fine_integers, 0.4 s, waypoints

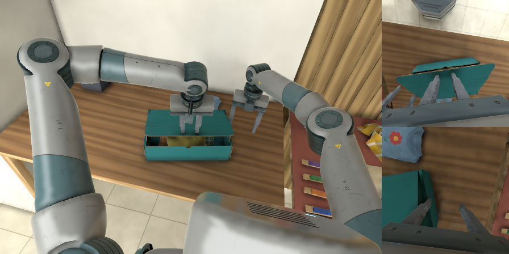R 781 1 99, 0 5 -100, -3 -100 -5, 90. L 596 185 215, 25 7 -97, -27 96 0, 38. Base. Camera -14 57 840, 70 14 -70, 23 -97 3
78067,134,9864,-30959,443,30,8963,59597,18540,21465,-3904,28586,515,3752,0,0,0

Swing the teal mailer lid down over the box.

77931,101,8364,-31425,465,34,9033,58740,18344,18622,-3901,28628,517,3751,-4,2,1
